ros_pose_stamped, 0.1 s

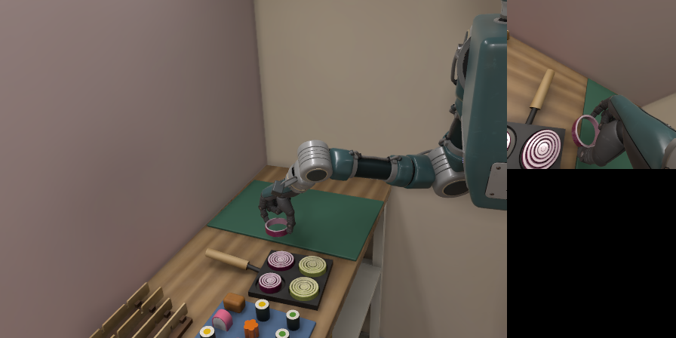R 483 -200 76, 2 -2 -100, 93 -36 3, 39, tips 15 9 124, 15 84 125, 7 43 72, -10 40 65, -21 39 58. Base. Camera 149 622 660, 38 -82 -43, -92 -38 -9
pose: {position: {x: 0.4833, y: -0.2002, z: 0.0762}, orientation: {x: 0.826, y: 0.564, z: 0.005, w: 0.013}}
gripper: {position: 0.0393}
thumb: {thumb_x: 0.0148, thumb_y: 0.0095, thumb_z: 0.1243}
index: {index_x: 0.0149, index_y: 0.0842, index_z: 0.1254}
middle: {middle_x: 0.0065, middle_y: 0.0434, middle_z: 0.0725}
ring: {ring_x: -0.0099, ring_y: 0.0403, ring_z: 0.0647}
little: {little_x: -0.0210, little_y: 0.0388, little_z: 0.0585}
base: {forward: 0.0000, left: 0.0000, turn_left: 0.000}

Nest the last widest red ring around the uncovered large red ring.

pose: {position: {x: 0.4729, y: -0.1527, z: 0.0731}, orientation: {x: 0.832, y: 0.555, z: 0.003, w: 0.008}}
gripper: {position: 0.0381}
thumb: {thumb_x: 0.0149, thumb_y: 0.0109, thumb_z: 0.1243}
index: {index_x: 0.0150, index_y: 0.0830, index_z: 0.1255}
middle: {middle_x: 0.0065, middle_y: 0.0434, middle_z: 0.0724}
ring: {ring_x: -0.0099, ring_y: 0.0403, ring_z: 0.0646}
little: {little_x: -0.0207, little_y: 0.0388, little_z: 0.0584}
base: {forward: 0.0000, left: -0.0001, turn_left: 0.000}
